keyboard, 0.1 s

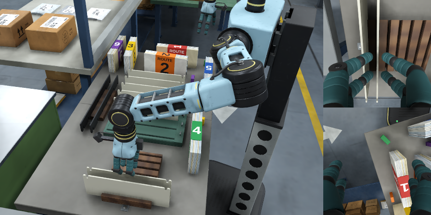R 247 629 1465, 0 100 0, -42 0 -91, 112, tips 19 -66 131, 19 66 131, -19 66 131, -19 -66 131. L -86 704 589, 0 100 0, 18 0 98, 14, tips 18 15 131, 19 -15 131, -19 -14 131, -19 15 131. Base. Camera 811, 2 62 78, 100 -2 0

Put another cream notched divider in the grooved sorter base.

L> f2
